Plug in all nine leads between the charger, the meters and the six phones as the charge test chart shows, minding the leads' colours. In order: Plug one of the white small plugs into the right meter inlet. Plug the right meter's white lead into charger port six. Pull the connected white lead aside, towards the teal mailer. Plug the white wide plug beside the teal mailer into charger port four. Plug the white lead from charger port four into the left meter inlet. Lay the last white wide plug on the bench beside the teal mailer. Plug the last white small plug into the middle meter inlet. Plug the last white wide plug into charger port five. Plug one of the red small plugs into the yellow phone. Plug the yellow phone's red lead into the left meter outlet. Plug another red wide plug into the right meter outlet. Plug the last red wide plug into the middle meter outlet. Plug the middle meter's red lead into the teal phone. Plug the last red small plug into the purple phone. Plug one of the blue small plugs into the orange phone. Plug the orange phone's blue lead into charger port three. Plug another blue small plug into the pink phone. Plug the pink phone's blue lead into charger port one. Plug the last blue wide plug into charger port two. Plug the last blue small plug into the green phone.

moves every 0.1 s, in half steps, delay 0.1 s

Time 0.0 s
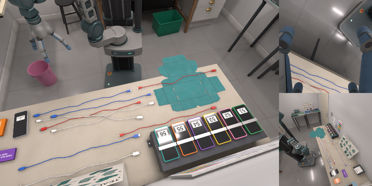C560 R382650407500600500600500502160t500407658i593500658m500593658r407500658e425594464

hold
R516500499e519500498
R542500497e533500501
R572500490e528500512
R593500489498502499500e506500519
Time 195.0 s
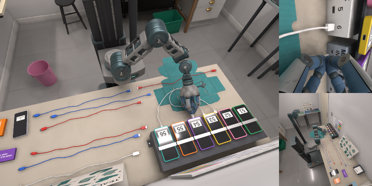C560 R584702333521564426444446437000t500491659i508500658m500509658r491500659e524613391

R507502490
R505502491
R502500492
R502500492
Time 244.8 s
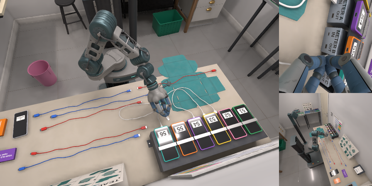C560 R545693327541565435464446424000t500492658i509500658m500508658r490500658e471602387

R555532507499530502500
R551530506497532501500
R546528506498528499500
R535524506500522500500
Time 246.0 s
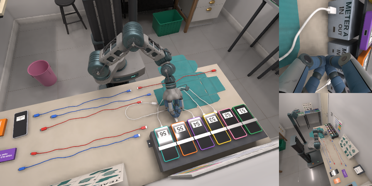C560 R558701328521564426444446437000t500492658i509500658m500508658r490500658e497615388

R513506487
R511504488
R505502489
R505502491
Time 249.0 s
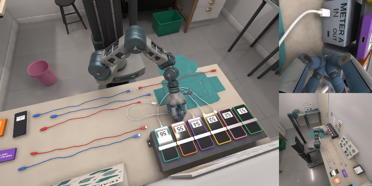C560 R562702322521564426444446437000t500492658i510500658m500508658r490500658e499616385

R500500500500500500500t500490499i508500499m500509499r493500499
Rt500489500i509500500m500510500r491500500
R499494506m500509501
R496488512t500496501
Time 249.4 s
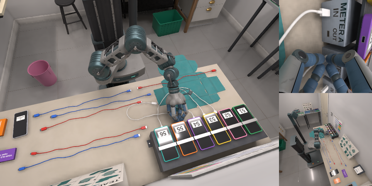C560 R562702322521564426444446437017t500481657i517500657m500517657r483500657e499616385

R493476519500498500500i502500500
R486468524500496500500
R472462533500486500500
R455460540500474500500
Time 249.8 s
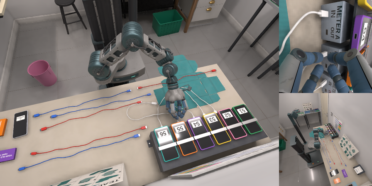C560 R559696328524564427448446434020t500480658i519500657m500520657r481500658e492611388

R445462542500466500500
R443468541500462500500
R442480536502462501500e400452499
R440492530502462501500
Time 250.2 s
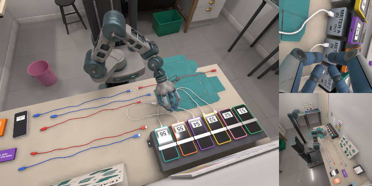C560 R547689337542564436466446423020t500480658i519500657m500520657r481500658e471600389

R442500522502460501500
R441502519502460501500
R441504515502460501500
R443506511502460501500e419490510
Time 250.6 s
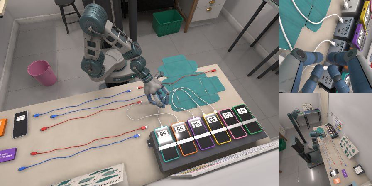C560 R536689341558565451489446417020t500480658i519500657m500520657r481500658e452595389

R444508510500460500500e431496517
R443508507500460500500e449500512
R448512505502462501500e464504500
R452510502503464499500e476506486
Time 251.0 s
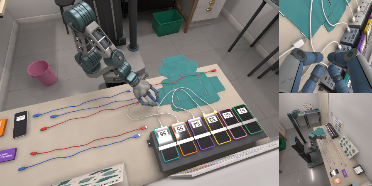C560 R524691344569565468513446417020t500480658i519500657m500520657r481500658e441595391

R461510503501468498500e486510479
R471508499501476498500e492508476
R485506499501486498500e495506484
hold
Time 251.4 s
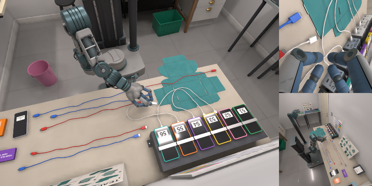C560 R518693344574564481526446420020t500480658i519500657m500520657r481500658e438597388

R500500500
hold
hold
R506514510500494500500t500503499i496500498m500496498r504500498
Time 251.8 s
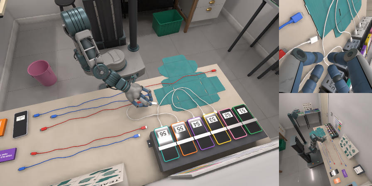C560 R518693344574564481527446420020t500480658i519500657m500520657r481500658e438597388

R513528522500488500500t500510496i485500493m500485493r515500493e517514480
R518540527500484500500t500504498i494500497m500494497r506500497e521526477
R517542529500484500500t500510495i485500492m500485492r515500492
R514540521500488500500t500497501i504500502m500504502r496500502
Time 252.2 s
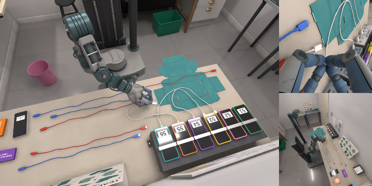C560 R521700350576564489534446423006t500487655i511500654m500512654r489500654e442601383

R512534511500494500500t500504498i494500497m500494497r506500497
R506524505t500498501i502500501m500501501r498500501
R504516502500498500500t500501500i498500499m500497499r502500499
R501510498t500498501i503500501m500502501r498500501
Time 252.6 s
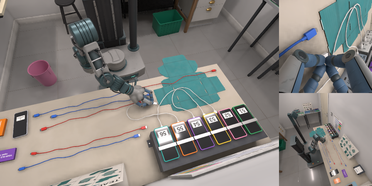C560 R523706351576564491537446424007t500486655i512500654m500513655r488500654e446604378

Rt500501500i498500500m500498499r502500500
R500500500t500507496i489500494m500489494r511500494
Rt500501502i501500503m500501503r499500503
Ri502500503m500501503r499500503
Rt500500502i501500503m500501503
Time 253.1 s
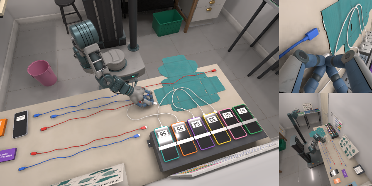C560 R523706351576564491537446425007t500487656i512500655m500513656r489500656e446604377

Rt500504500i498500501m500497501r503500501
Rt500505500i496500500m500495500r504500500
Rt500505500i495500500m500494500r505500500
Rt500506499i495500500m500493499r506500499
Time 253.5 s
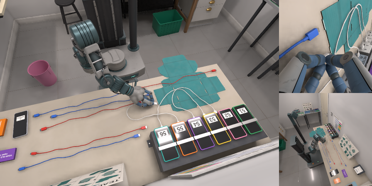C560 R523706351576564491537446425005t500488659i511500658m500512659r489500658e446604377

Rt500504498i496500498m500495497r504500498
Rt500514492i481500488m500479487r520500488
Rt500520488i472500481m500471480r528500481
Rt500517490i475500484m500474483r525500484
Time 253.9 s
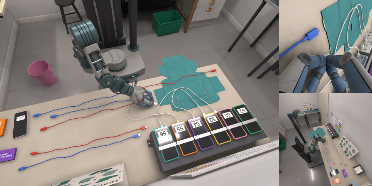C560 R523706351576564491537446425001t500491658i510500658m500510658r491500658e446604377

Rt500518490m500474484r525500484
Ri475500484m500473483r526500483
Rt500519489i474500483m500472482r527500482
Rt500519488i473500482m500472481
Rt500520488i472500482m500471481r528500481
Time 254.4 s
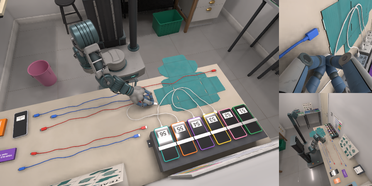C560 R523706351576564491537446425000t500491658i509500658m500510658r491500658e446604377

Ri471500481m500470480r529500480
Rt500521487i471500480m500469479r530500479
Ri470500479m500469478
Rt500522486i469500478m500468477r531500478
Ri469500477m500467476r532500476
Rt500523485i468500476r533500476
Ri467500476m500466475
Rt500524484i467500475m500465474r534500474
Ri466500474m500465473r535500474
Rt500525483i465500473m500464472r536500473
Rt500522485i469500476m500467475r532500476
Rt500511492i483500488m500482487r518500487
Rt500498498i501500497m500500497r499500497
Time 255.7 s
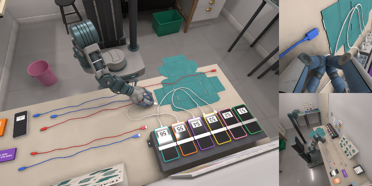C560 R523706351576564491537446425000t500491658i509500658m500510658r491500658e446604377

Rt500493500i507500500m500507499r493500500
hold
Rr495500501
hold
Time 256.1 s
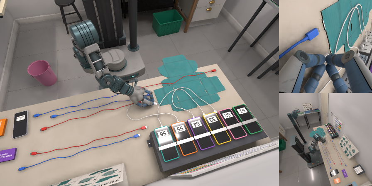C560 R523706351576564491537446425012t500485657i515500657m500515657r485500658e446604377

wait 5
Rt500505500i495500500m500496500r505500500
hold
Rt500505500i495500500m500496500r505500500
Rt500506500i495500500m500495500r506500500
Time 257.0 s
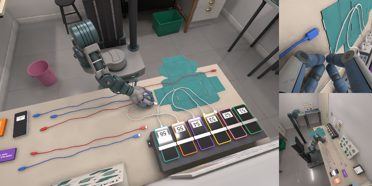C560 R523706351576564491537446425007t500488658i513500658m500514657r487500658e446604377

Rt500506499i494500499m500495500r506500499
Rt500506499i493500499m500495500r506500499
Rm500493499
Rt500509496i488500494m500489494r512500494
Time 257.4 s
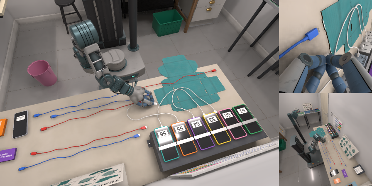C560 R523706351576564491537446425003t500490659i511500659m500512659r490500659e446604377

Rt500518489i474500483m500475484r525500484
Ri474500484
Rt500517490i476500485m500477486r524500485
hold
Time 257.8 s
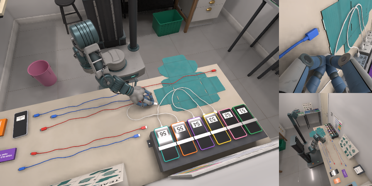C560 R523706351576564491537446425000t500491659i510500659m500510658r491500659e446604377

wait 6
R503500499t500515492i479500487m500480488r521500487
R504498500t500506495i489500493m500490493r510500493
R504498500t500496498i502500497m500502498r497500497
Rt500492499i506500499m500506499r493500499
